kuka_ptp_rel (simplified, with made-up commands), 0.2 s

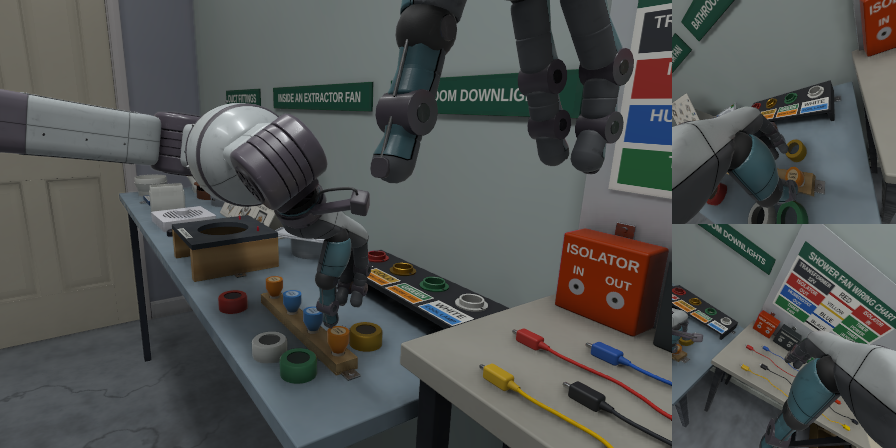R joints 41 108 10 132 91 -66 48, 551 -369 356, 0 0 -100, 100 0 0, 119, tips 21 -14 152, 30 130 154, 6 130 155. L joints 110 22 -88 116 47 -115 120, 651 -33 97, 3 1 -100, -83 -56 -3, 48, tips 21 -24 153, 30 -92 154, 6 -92 155. Torso joints 383. Base. Camera 332 -561 379, 49 83 -25, 86 -50 1

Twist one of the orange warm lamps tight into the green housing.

R: PTP_REL {A1 0.05, A2 -0.06, A3 -0.06, A4 0.02, A5 -0.04, A6 -0.02, A7 -0.01}
L: PTP_REL {A1 0.05, A2 -0.06, A3 -0.46, A4 -0.03, A5 0.00, A6 0.28, A7 0.33}
L: GRIP(46.2)
L: SET_thumb({thumb_x -0.1, thumb_y -1.5, thumb_z 0.0})
L: SET_index({index_x -0.1, index_y 1.8, index_z 0.0})
L: SET_middle({middle_x 0.0, middle_y 2.5, middle_z 0.1})
